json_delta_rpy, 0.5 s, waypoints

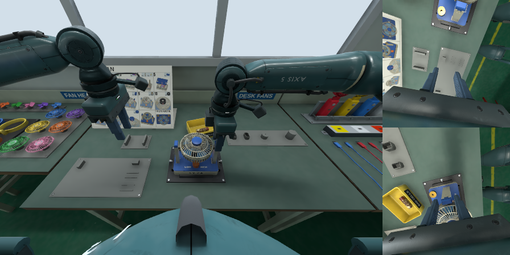R 387 -84 140, 0 -1 -100, -100 1 0, 38. L 386 198 193, 0 0 -100, -100 0 0, 38. Base. Head 0 42. Camera 113 0 448, 74 0 -67, 0 -100 0

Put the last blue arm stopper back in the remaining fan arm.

{"right": {"position": {"x": -0.8, "y": -39.0, "z": 32.6}, "rotation": {"roll": -0.1, "pitch": 0.0, "yaw": 0.0}}, "left": {"position": {"x": 0.0, "y": 0.0, "z": -0.1}, "rotation": {"roll": 0.1, "pitch": 0.0, "yaw": 0.0}}, "base": {"forward": -0.1, "left": 0.1, "turn_left": 0.0}, "head": {"pan": 0.0, "tilt": -0.1}}
